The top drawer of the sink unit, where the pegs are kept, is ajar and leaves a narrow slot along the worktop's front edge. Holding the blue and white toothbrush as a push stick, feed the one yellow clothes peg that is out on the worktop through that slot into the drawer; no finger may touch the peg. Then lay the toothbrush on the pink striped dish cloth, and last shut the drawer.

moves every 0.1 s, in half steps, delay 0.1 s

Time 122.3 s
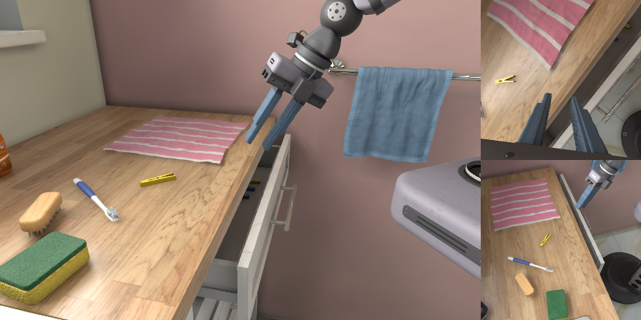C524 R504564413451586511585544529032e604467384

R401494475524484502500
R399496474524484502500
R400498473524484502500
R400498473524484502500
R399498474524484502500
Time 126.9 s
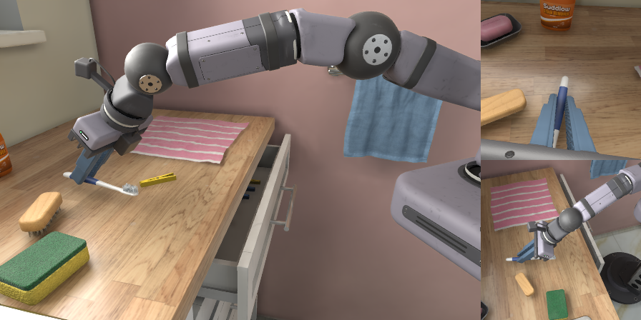C524 R426573392439575526539500592014e545512378

R511488498500464490500
R513492499500464492500
R512492501500462498500
R512494501501462502500
R512494501503462505500
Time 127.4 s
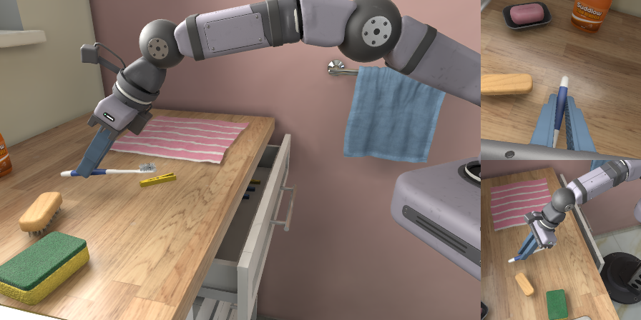C524 R429570392439579504503498600014e549504386

R514496501501462504500
R516498502501462504500
R516500502501462504500
R516502502501462502500
R516502502501462502500
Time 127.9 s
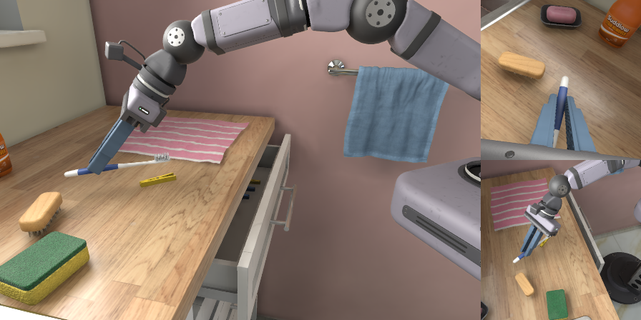C524 R433569393438577485472496596014e552501391

R516504502501462504500
R518504502501462506500
R516506504502464511500
R514506501501466513500
R514508501501466515500
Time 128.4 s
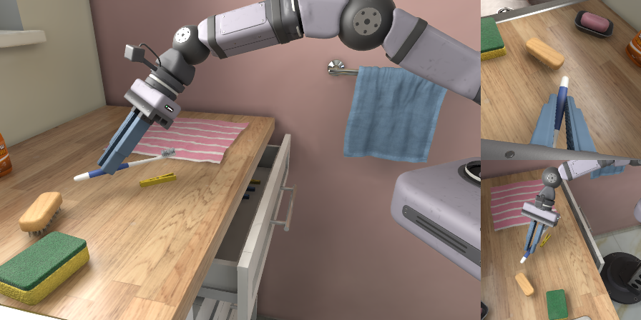C524 R438570394442573464439491579014e551506400

R512510503499468514500
R508510502499476512500
R506506501500484508500
hold
R502500499500498502500
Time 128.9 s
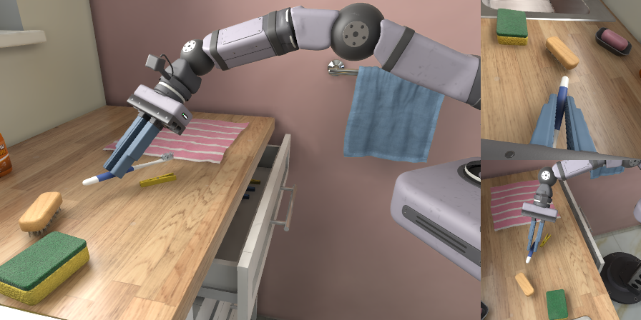C524 R440572394445568451424484564014e550510404

R500500500
hold
R500504500500500498500
R500518500501500496500
R502532499499500496500
